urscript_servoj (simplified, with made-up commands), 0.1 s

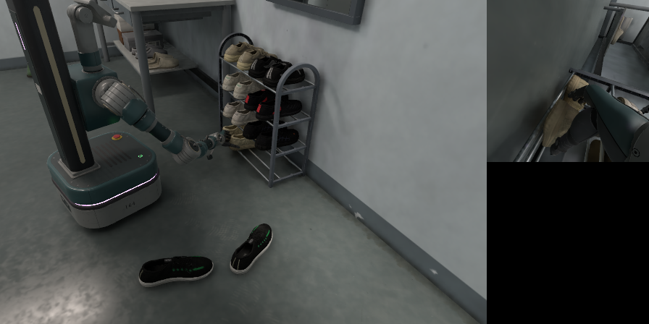R joints 35 24 -55 62 16 -9 -47, 699 -95 69, 85 -24 -47, 23 97 -9, 96, tips 15 -12 123, 21 104 125, 4 106 126, -13 106 122, -28 103 103. Torso joints 51. Base. Camera -405 -1289 1057, 58 58 -57, 72 -70 2
servoj([0.6063, 0.4180, -0.9653, 1.0882, 0.2752, -0.1547, -0.8158])
rq_move(0)
set_thumb([0.015, -0.012, 0.123])
set_index([0.021, 0.104, 0.125])
set_middle([0.004, 0.106, 0.126])
set_ring([-0.013, 0.106, 0.122])
set_little([-0.028, 0.103, 0.103])
set_torso([0.051])
set_base([0.000, 0.000, 0.0000])

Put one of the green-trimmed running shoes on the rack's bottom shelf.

servoj([0.4550, 0.4766, -0.8464, 1.3346, 0.1861, -0.2731, -0.8099])
set_index([0.021, 0.106, 0.125])
set_little([-0.028, 0.104, 0.103])
set_base([0.000, 0.000, -0.0001])
